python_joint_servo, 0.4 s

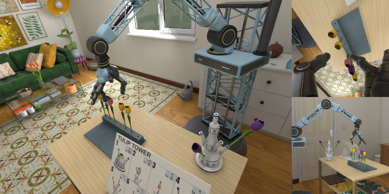R joints 13 44 14 81 -13 61 15, 812 -66 321, -9 -3 -100, 98 -18 -9, 62, tips 0 -43 175, 30 125 157, 0 42 178, -30 124 157. Torso joints 572. Base. Camera 998 709 776, -37 -76 -54, -86 50 -11
arm.servo_j([0.234, 0.775, 0.252, 1.415, -0.235, 1.072, 0.264])
arm.gripper.move(0.062)
arm.move_thumb(0.000, -0.043, 0.175)
arm.move_index(0.030, 0.125, 0.157)
arm.move_middle(0.000, 0.042, 0.178)
arm.move_ring(-0.030, 0.124, 0.157)
torso.move(0.572)
base.move(0.000, 0.000, 0.000)

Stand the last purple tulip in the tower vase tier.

arm.servo_j([0.385, 0.812, 0.288, 1.372, -0.252, 0.998, -0.024])
arm.move_thumb(0.000, -0.044, 0.175)
arm.move_index(0.030, 0.126, 0.156)
arm.move_middle(0.000, 0.041, 0.178)
